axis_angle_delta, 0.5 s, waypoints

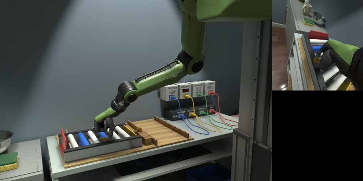R 348 -392 80, 0 0 -100, 83 -55 0, 10, tips 10 30 124, 19 65 125, 7 45 69, -10 42 61. Base. Camera 439 504 437, -24 -95 -18, -97 25 -3

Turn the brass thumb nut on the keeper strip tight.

position: 0.0 0.0 0.1; rotation: 0.08 0.11 -0.99 1.0; gripper: 1.6; thumb: 0.6 -0.5 0.0; index: -0.4 0.4 0.0; middle: 0.0 0.0 -0.1; ring: 0.0 0.0 0.0
base: 0.0 0.0 0.0
